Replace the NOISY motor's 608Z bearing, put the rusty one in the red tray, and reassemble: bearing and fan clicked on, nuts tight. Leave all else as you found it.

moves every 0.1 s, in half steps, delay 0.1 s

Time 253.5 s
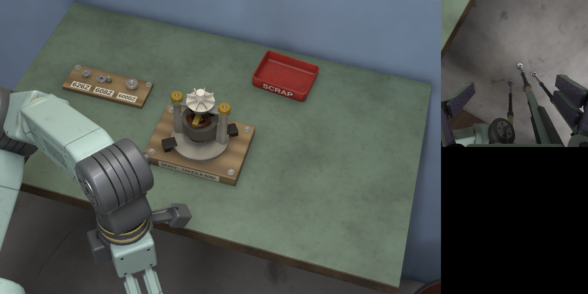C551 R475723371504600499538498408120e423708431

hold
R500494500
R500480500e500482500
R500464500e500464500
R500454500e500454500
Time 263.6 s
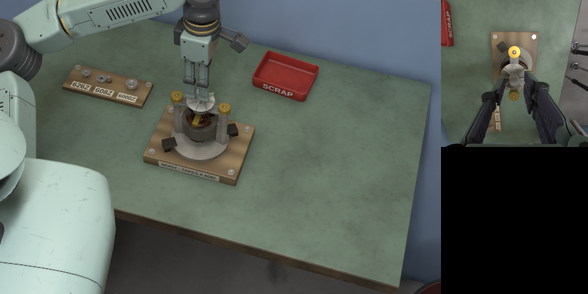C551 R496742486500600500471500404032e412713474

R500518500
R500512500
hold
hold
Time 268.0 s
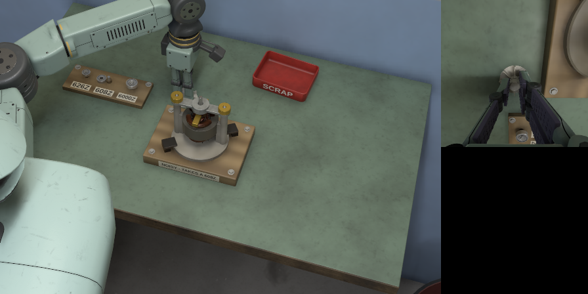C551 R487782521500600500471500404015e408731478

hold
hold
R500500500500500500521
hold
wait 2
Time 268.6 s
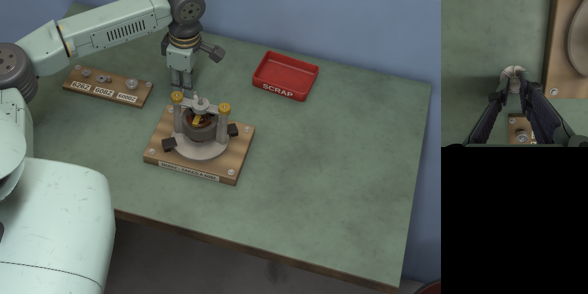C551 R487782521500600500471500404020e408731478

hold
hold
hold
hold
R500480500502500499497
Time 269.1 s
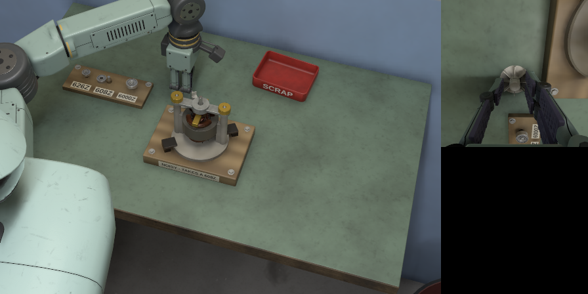C551 R487782521500600500471500404036e408731478

R499458498507502498500
R497436487516512494500
R496426476525524490500
R494422466532538488500
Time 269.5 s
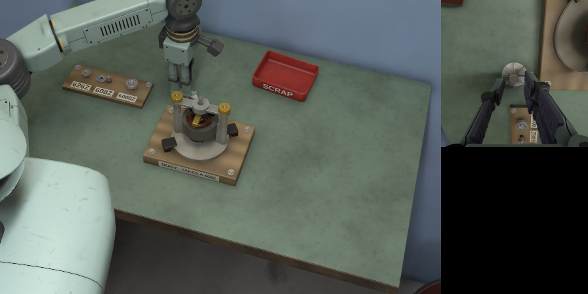C551 R486770519505599510464511408033e402726476

R494424457535548490500
R493430453538554495500
R493430453540554498500
R493434453539552502500e449486473
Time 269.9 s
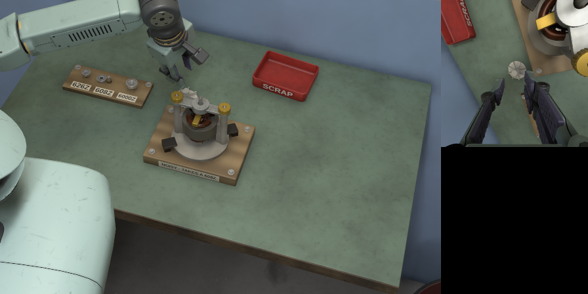C551 R485757511515594531438533429033e392721471

R494436451535552507500
R494448449525554515500
R495458445513556524500
R497476446496554530500
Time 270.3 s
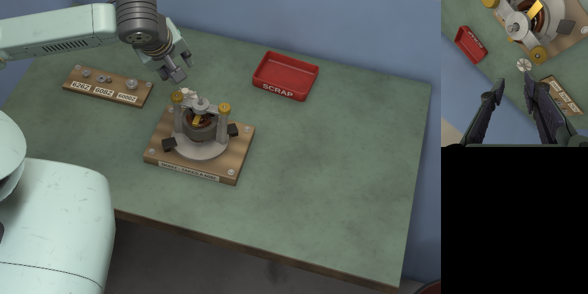C551 R484744499524587543412538470033e383716465

R498488450485552535500
R498498458474550537500
R500504467469546533500
R503512482466536528500
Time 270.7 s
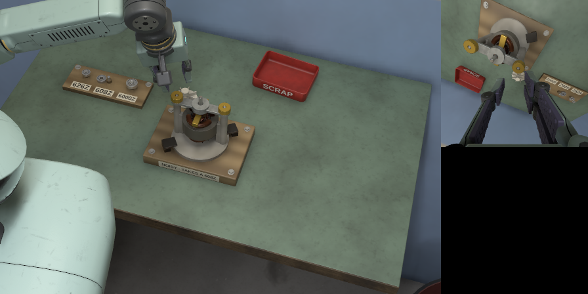C551 R483742490515596525401516497033e388713467

R503520495466528527500
R502524500472518520500
R501526502482512512500
R501528502490506506500
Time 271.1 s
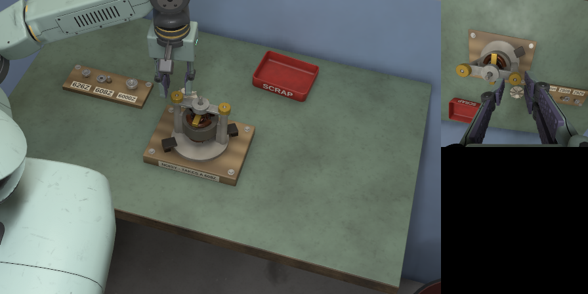C551 R484746489502600502401502514033e398714471

R500526500e500500500
R500516500
hold
hold
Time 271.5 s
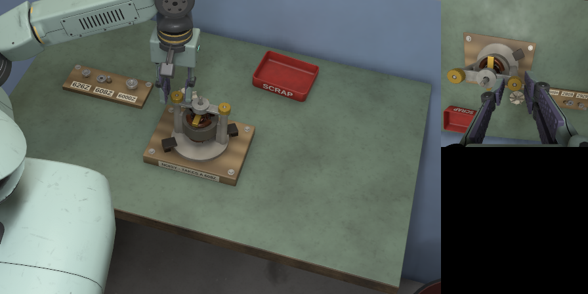C551 R484750489500600500401500516033e399715472

R500500500500500500467
R500500500
hold
hold
hold
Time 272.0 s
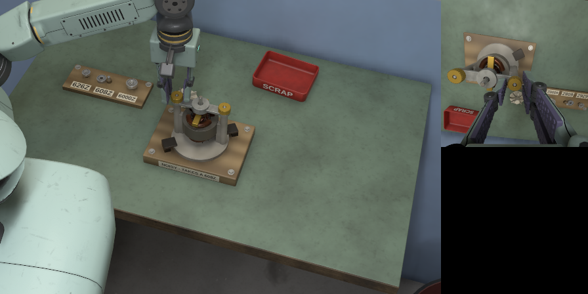C551 R484750489500600500401500516024e399715472

hold
hold
hold
R500500500500474500500
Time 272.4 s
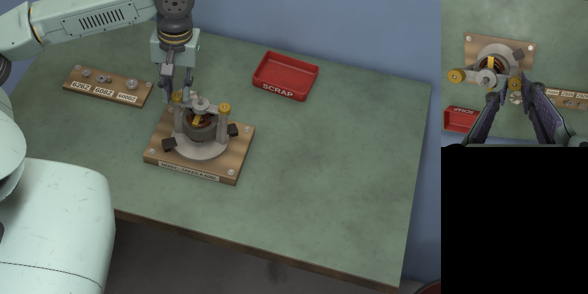C551 R484750489500600500401500516023e399715472

R500500500500428500500
R500500500500394500500
R500500500500380502500
R500500500500380502500
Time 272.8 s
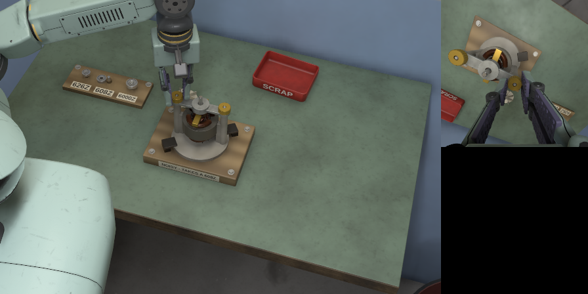C551 R484750489500600500404500473022e398711470

R500500500500378502500e499480489
R498500500500378502500e500500500
R498500500500380500500e500502502
R499500498500380500500e501506504
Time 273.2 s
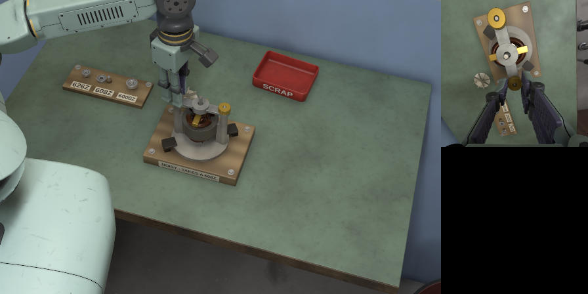C551 R484750489500600500458500409022e398707468

R499500498500378502500e500498498
R499500498498380500500e502502500
R499500498500380500500e500496498
R499500498500380500500e501506504
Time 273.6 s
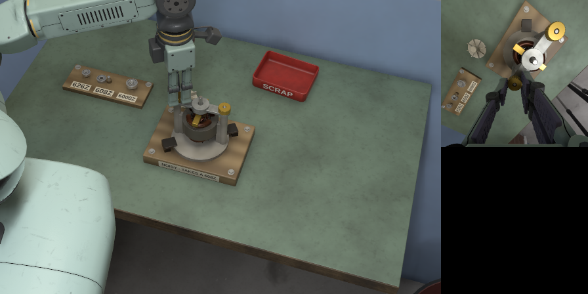C551 R484750490500600500551500414022e398706468

R500500498498380501500
R500500498498380500500e502500500
R500500498500380500500e500504502
R500500498500378500500e501508504
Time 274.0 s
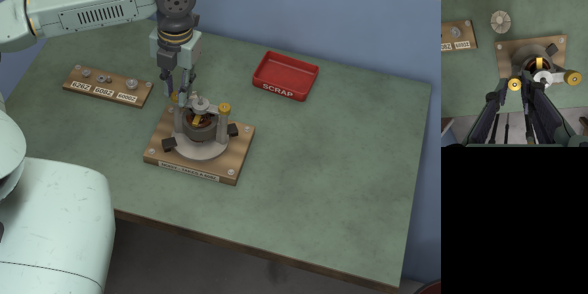C551 R484750490500600500598500482022e398706468

R500500498500378500500e501508504
R500500498500378500500e500500500
R500500498500378500500e500500500
R500500498500378500500e501492496
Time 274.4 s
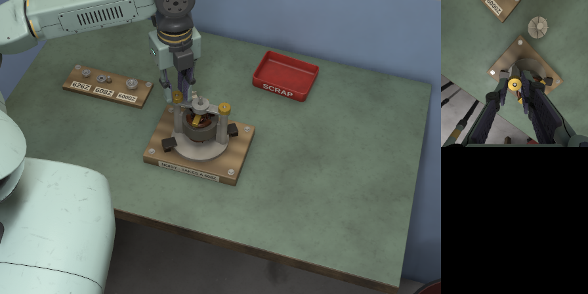C551 R484750489500600500577500563022e398706468

R502500499500382500500
R502500499500404500500
R502500499500450500500
hold
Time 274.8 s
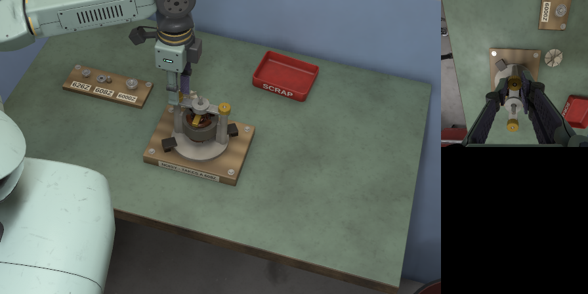C551 R484750489500600500519500598022e398702466

hold
R502500499498550500510
R502500499498600500509e500546525
R502500499498626500500
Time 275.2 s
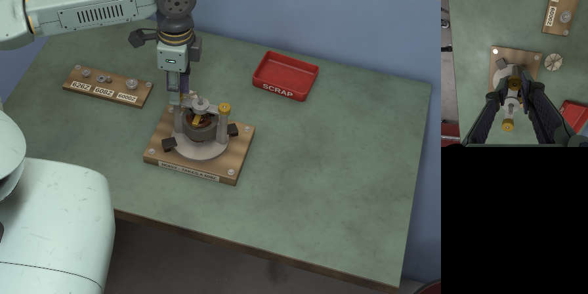C551 R484750489500600500534500594024e398706467

R500500500500626500500
R500500502500628500500
R500500502500628498500
R500502500500626500500e502520509
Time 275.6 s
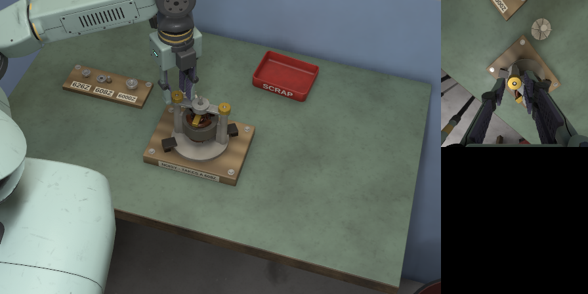C551 R484750489500600500595500533032e399714472

R500500498500626500500
R500500500500626500500e500496498
R500500502500626500500
R498500501500624500500e497490495
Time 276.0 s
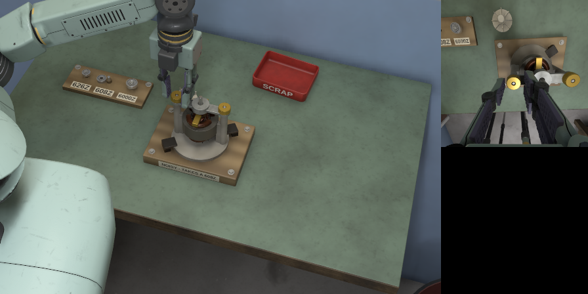C551 R484750489500600500590500456032e399716472

R500500498500626500500
R500500500500626500500e497492497
R502500500500626500500e500504502
R500500502500626500500e497490495
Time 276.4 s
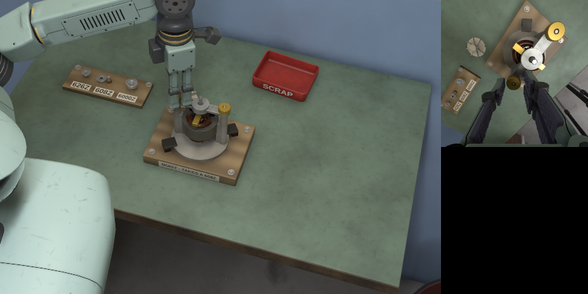C551 R484750489500600500511500401032e399715472

R500500500500626500500
R500500500500626500500e499496498
R500500500498626500500e500500500
R500500500500624500500e497494497
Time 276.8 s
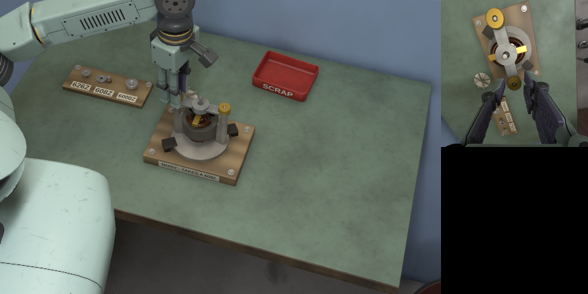C551 R484750489500600500438500422032e399715472

R500500500500626500500e500506502
R500500500500628500500e499496498
R500500500500628500500e500504502
R500500500500626500500e499494498
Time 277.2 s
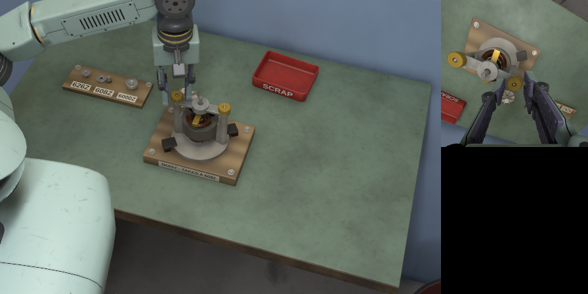C551 R484750489500600500401500510032e399715472

R500500500500624500500e501506502
R500500500500626500500
R500500500500620500500e506522510
R500500500500576500500
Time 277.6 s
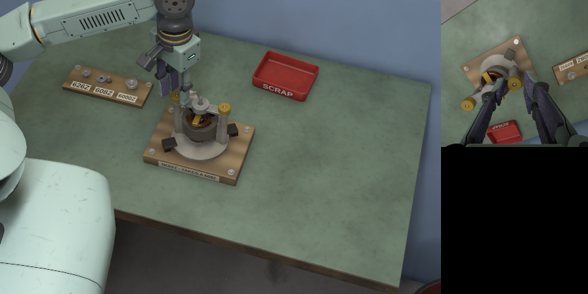C551 R484750489500600500445500583032e400718473

hold
hold
R500502500500500500500
hold
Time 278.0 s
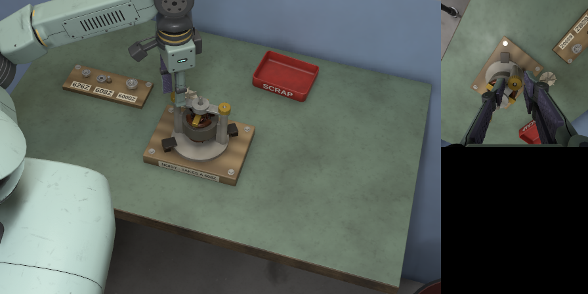C551 R484750489500600500466500594032e400718473

R500500500500492500486
R500498500500450500500e496478491
R500500500500404500500
R500500500500380500500
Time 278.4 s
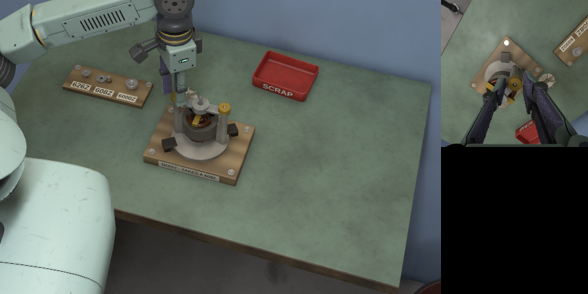C551 R484750489500600500454500589026e400717473

R500500500500376500500
R500500500498376500500e495452478
R500500500500374500500e498468485
R500500500500376500500e500484492
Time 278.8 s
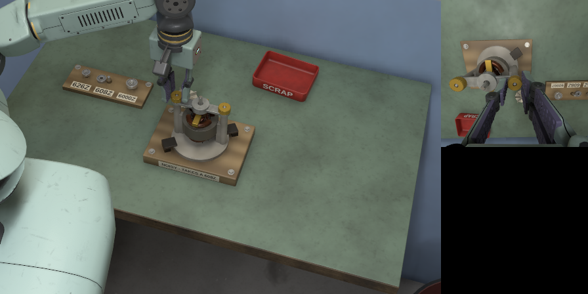C551 R484750489500600500401500511023e398707468

R500500498500374500500e502502500
R500500498500376500500e500498500
R500500498498374500500e501504502
R500500498498372500500e500502502
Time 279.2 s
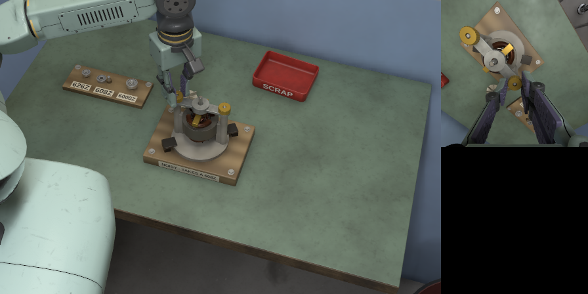C551 R484750489500600500429500429023e398706468

R500500498500376500500e500502500
R500500498500372500500e500496498
R500500498500376500500e500496498
R500500498500376500500e501502502
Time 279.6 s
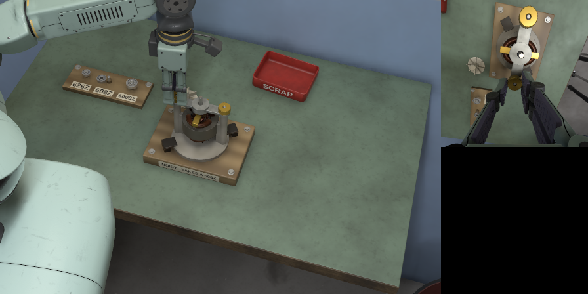C551 R484750490500600500511500401023e398706467

R500500498498376500500e500498500
R500500498498372500500e501504502
R500500498500376500500e500502500
R500500498500374500500e501504502
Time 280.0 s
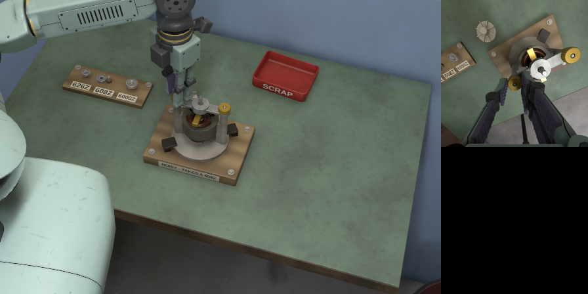C551 R484750489500600500584500446023e398706468

R500500498500374500500e501504502
R500500498500372500500e500498500
R500500498500376500500e501504502
R500500498500376500500e502500500
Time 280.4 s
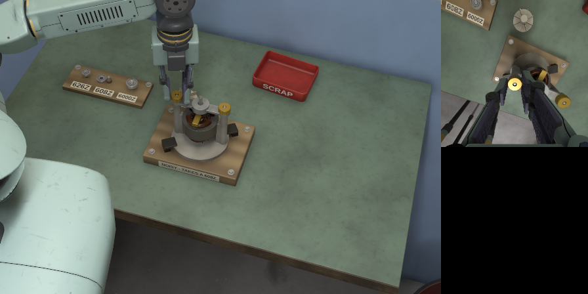C551 R484750489500600500595500532023e398706468

R502500499500376500500e501504502
R502500499500376500500
R500500500500382500500e500472485
R500500500500424500500
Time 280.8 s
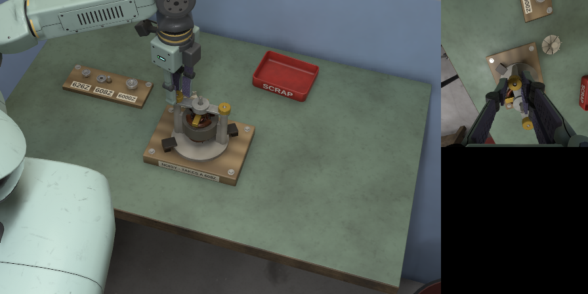C551 R484750489500600500536500593023e398704466

R500500500500468500500
hold
hold
R500500500500550500510
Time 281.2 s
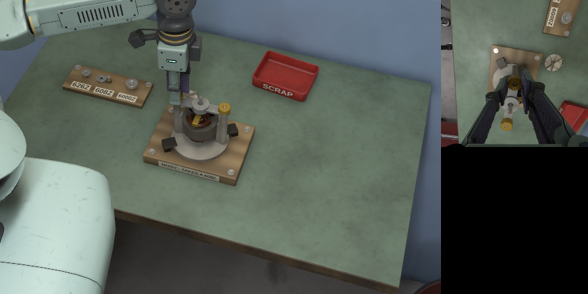C551 R484750489500600500513500599023e398702466

R500500500500600500509
R500500500500624500500
R500500500500626500500e506550524
R500500498500628500500
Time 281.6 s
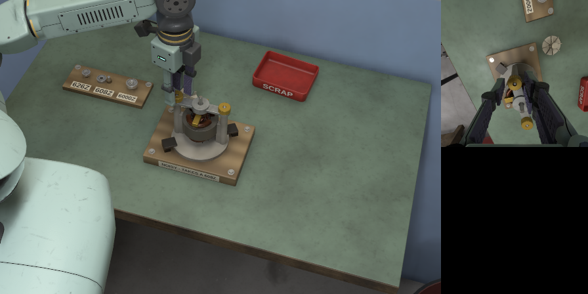C551 R484750489500600500571500570032e398710470

R500500500500626500500
R502500500500624500500e505510505
R500500500500626500500e502500500
R500500500500626500500e500494498
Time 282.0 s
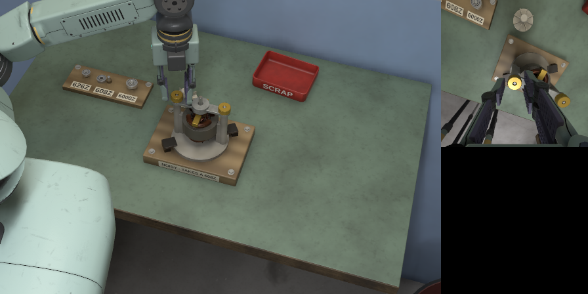C551 R484750489500600500599500488032e399715472

R500500500500626500500e501504502
R500500500500626500500e500498500
R500500500500624500500e500500500
R500500500500626500500e499496498
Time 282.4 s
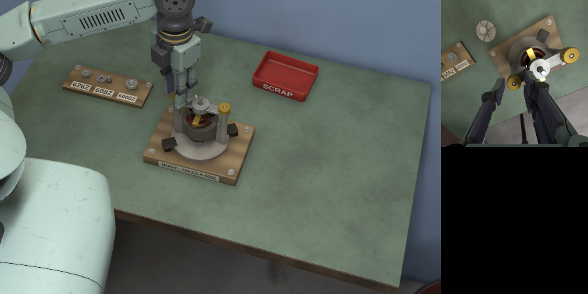C551 R484750489500600500562500422032e399715472

R500500500500624500500e500502500
R500500502500628500500e498498500
R500500500500626500500e500504502
R500500500500626500500e498500500
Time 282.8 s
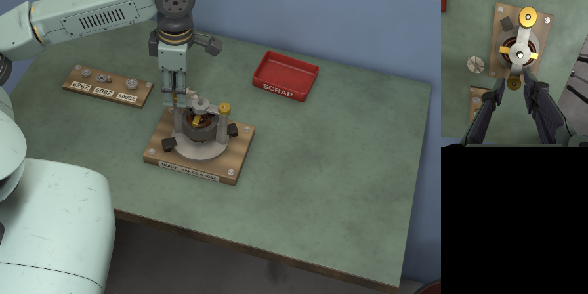C551 R484750489500600500478500402032e399715472

R500502500500626500500e500502500
R500500500500624500500e499496498
R500500500500624500500e500500500
R500500500500626500500e500494498
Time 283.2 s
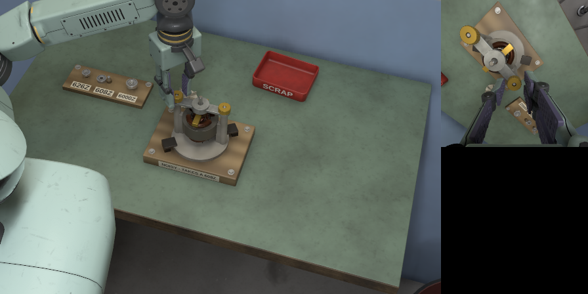C551 R484750489500600500410500455032e399715472

R500500500500626500500e501504502
R500500500500624500500e500498500
R500500500500628500500
R500500500500628500500e506518508
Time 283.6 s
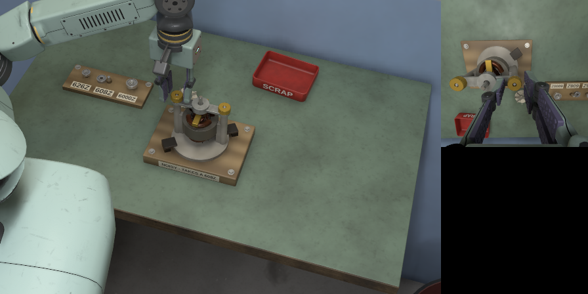C551 R484750489500600500409500541032e399715472

R500502500500618500500e501506502
R500500500500576500500
R500498500500530500500
hold
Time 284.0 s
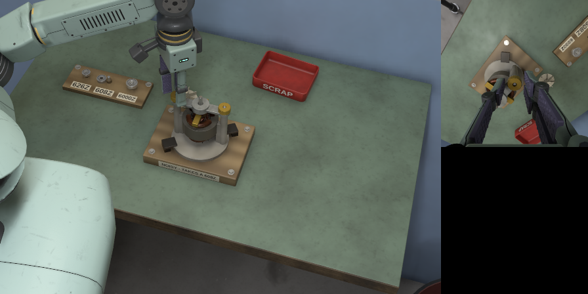C551 R484750489500600500465500594032e400717473

hold
R500500500500450500486e494478490
R500500500500400500500
R498500500500374500500
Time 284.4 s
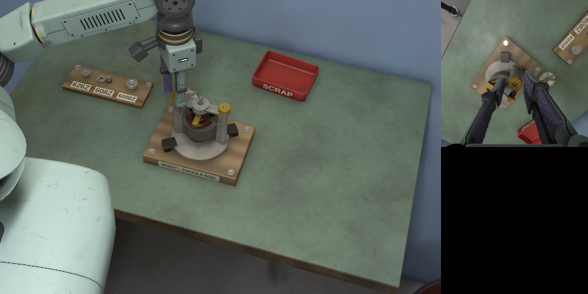C551 R484750489500600500446500584028e399713471

R500500498500376500500
R500500500500372500500e496466483
R500500500500376500500e499482489
R500500500500374500494e500498498
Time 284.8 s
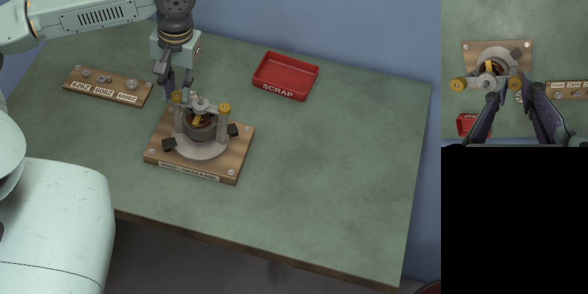C551 R484750489500600500402500522023e398707468

R500500498500376500500e500498500
R500500498500374500500e501504502
R500500498498374500500
R500500498498372500500e500500500
